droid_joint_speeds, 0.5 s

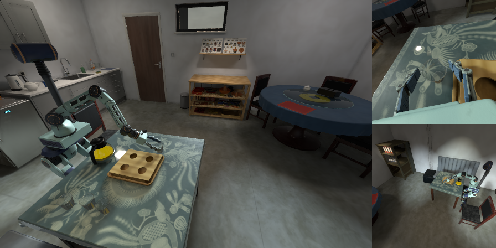R joints -32 60 -38 93 -48 -39 -118, 763 129 833, 73 29 -62, 37 -93 0, 90. Torso joints 310. Base. Camera 1188 -682 1579, -20 83 -52, 97 23 -1

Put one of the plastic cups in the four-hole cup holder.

[0.01, 0.04, 0.01, -0.05, 0.01, 0.01, 0.01, 0.55, 0.000, 0.000, 0.000, 0.000]
